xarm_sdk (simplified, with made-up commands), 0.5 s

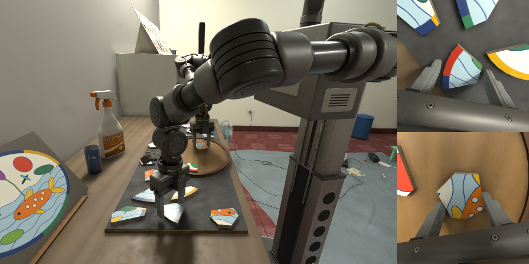R 358 -224 46, 0 0 -100, -99 -14 0, 62. L 550 175 38, 0 0 -100, -80 -60 0, 70. Camera 596 669 449, -23 -91 -34, -97 23 2
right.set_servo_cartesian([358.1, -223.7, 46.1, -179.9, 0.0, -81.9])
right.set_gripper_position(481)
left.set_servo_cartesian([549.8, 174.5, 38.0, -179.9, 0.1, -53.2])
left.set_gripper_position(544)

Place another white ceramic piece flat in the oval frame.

right.set_servo_cartesian([358.2, -222.9, 39.5, -179.9, 0.0, -81.9])
right.set_gripper_position(597)
left.set_servo_cartesian([549.9, 174.1, 32.5, -180.0, 0.2, -53.2])
left.set_gripper_position(421)
